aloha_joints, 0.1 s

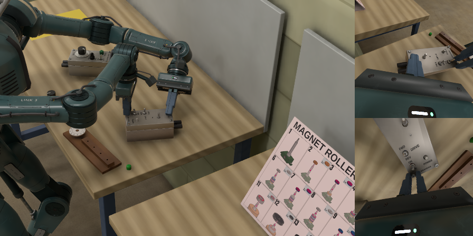R joints 88 -5 -92 74 -91 88 82, 428 108 81, -1 -1 -100, -4 -100 1, 13. L joints 64 31 -61 58 -60 79 -83, 562 111 82, -11 -83 -54, -99 14 -1, 0. Torso joints 400. Base. Camera 687 -1362 1247, -5 78 -63, 100 8 2
[1.115, 0.548, -1.066, 1.015, -1.045, 1.377, -1.450, 0.00, 1.533, -0.091, -1.610, 1.297, -1.591, 1.536, 1.431, 0.12, 0.400, 0.000, 0.000, 0.000]

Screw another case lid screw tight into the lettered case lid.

[1.112, 0.544, -1.076, 1.006, -1.057, 1.376, -1.451, 0.00, 1.536, -0.094, -1.614, 1.291, -1.588, 1.533, 0.939, 0.12, 0.399, 0.000, 0.000, 0.000]
